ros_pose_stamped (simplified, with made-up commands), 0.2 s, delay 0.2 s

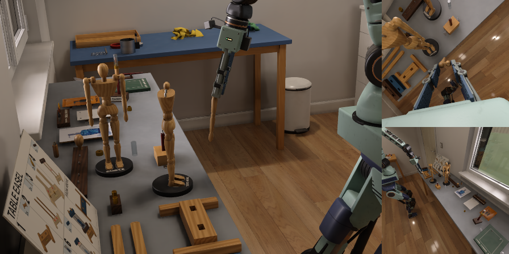R 398 -255 270, 27 -3 -96, -47 -88 -11, 36. Base. Camera 758 1118 723, -18 -91 -37, -98 21 -5
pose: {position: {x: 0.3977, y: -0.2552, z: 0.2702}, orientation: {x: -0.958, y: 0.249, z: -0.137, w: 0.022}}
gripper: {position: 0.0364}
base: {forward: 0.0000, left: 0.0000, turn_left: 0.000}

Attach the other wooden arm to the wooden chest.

pose: {position: {x: 0.4601, y: -0.1799, z: 0.3067}, orientation: {x: -0.990, y: 0.118, z: -0.078, w: -0.004}}
gripper: {position: 0.0277}
base: {forward: 0.0000, left: 0.0001, turn_left: 0.000}
